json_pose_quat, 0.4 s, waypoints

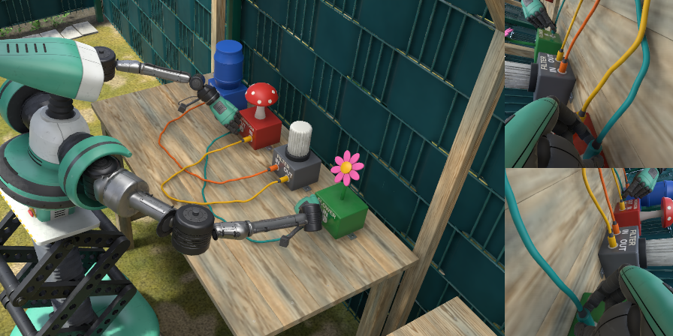R 580 -528 40, 60 -12 -79, 20 98 0, 5, tips 16 34 124, 15 61 126, 7 45 63, -10 44 55, -22 42 50. L 671 -28 41, 54 -9 -84, 16 99 0, 5, tips 16 -33 124, 16 -60 125, 7 -45 62, -10 -43 56, -22 -42 51. Base. Camera -359 -1239 1235, 52 55 -65, 76 -65 5
{"right": {"position": [0.580, -0.528, 0.040], "rotation": [0.320, 0.095, 0.942, -0.030], "gripper": 0.005, "thumb": [0.016, 0.034, 0.124], "index": [0.015, 0.061, 0.126], "middle": [0.007, 0.045, 0.063], "ring": [-0.010, 0.044, 0.055], "little": [-0.022, 0.042, 0.050]}, "left": {"position": [0.671, -0.028, 0.041], "rotation": [0.285, 0.077, 0.955, -0.023], "gripper": 0.005, "thumb": [0.016, -0.033, 0.124], "index": [0.016, -0.060, 0.125], "middle": [0.007, -0.045, 0.062], "ring": [-0.010, -0.043, 0.056], "little": [-0.022, -0.042, 0.051]}, "base": [0.000, 0.000, 0.000]}

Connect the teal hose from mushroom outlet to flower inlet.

{"right": {"position": [0.586, -0.531, 0.039], "gripper": 0.000, "thumb": [0.017, 0.048, 0.119], "index": [0.017, 0.048, 0.121], "middle": [0.007, 0.046, 0.063], "ring": [-0.011, 0.043, 0.056], "little": [-0.022, 0.041, 0.051]}, "left": {"position": [0.678, -0.027, 0.040], "gripper": 0.000, "thumb": [0.016, -0.047, 0.119], "index": [0.018, -0.045, 0.120], "ring": [-0.010, -0.043, 0.055], "little": [-0.021, -0.041, 0.051]}}
